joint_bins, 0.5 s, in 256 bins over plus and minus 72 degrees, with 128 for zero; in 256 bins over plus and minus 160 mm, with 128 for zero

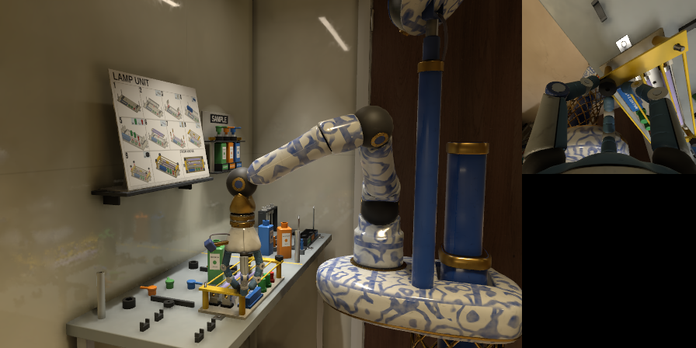R joints -97 46 -66 106 49 62 74, 346 337 76, -1 0 -100, 46 -89 0, 34, tips 0 -24 146, 15 21 146, -21 12 147. Torso joints 527. Base. Camera -34 1228 430, 35 -93 -8, -94 -35 0

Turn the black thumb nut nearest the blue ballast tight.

141 113 151 128 107 117 34 60 128 128 128 129 126 128 128 128 128 128 128 128 128
